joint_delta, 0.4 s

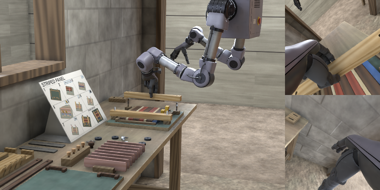R joints 6 20 122 17 -90 10, 480 -340 237, 0 0 -100, 100 0 0, 96, tips 15 -12 123, 26 105 124, 5 106 125, -16 106 122, -40 102 103. L joints 5 6 110 43 -103 -67, 410 199 118, 1 2 -100, -15 99 2, 30, tips 15 -24 124, 22 -69 125, 5 -69 126, -12 -43 56, -28 -40 51. Torso joints 582. Base. Camera -630 2303 597, 46 -87 -20, -88 -47 1

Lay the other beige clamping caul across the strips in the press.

Rt500500500i500500500r500500500 L497504488507520503485t504465486i498519494m500519493r500500500l500500500 B500500500
